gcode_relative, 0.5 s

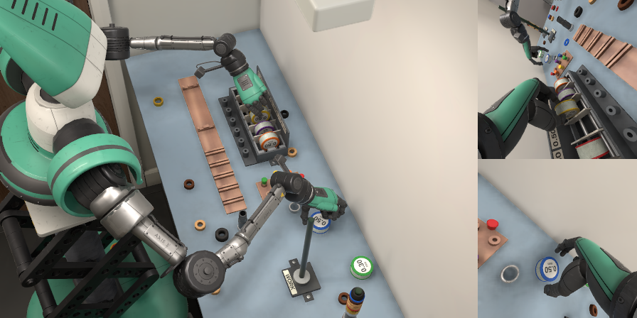R 571 -343 45, -1 -14 -99, 99 -16 1, 74, tips 14 2 124, 24 91 125, 6 91 126, -10 40 66, -22 39 59. L 578 28 100, 40 -7 -91, 16 99 -1, 11, tips 14 -27 124, 15 -61 125, 7 -45 62, -10 -43 56, -22 -42 51. Base. Camera -47 -1054 1540, 27 53 -80, 89 -46 0

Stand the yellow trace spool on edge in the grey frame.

T1 G91 G1 X-0.2 Y0.1 Z-24.1 A0.0 B0.0 C0.0 S74.8
T2 G91 G1 X0.0 Y-0.1 Z-16.3 A0.0 B0.0 C0.0 S0.0
T2 M100 (thumb) 1.1 0.6 -0.1
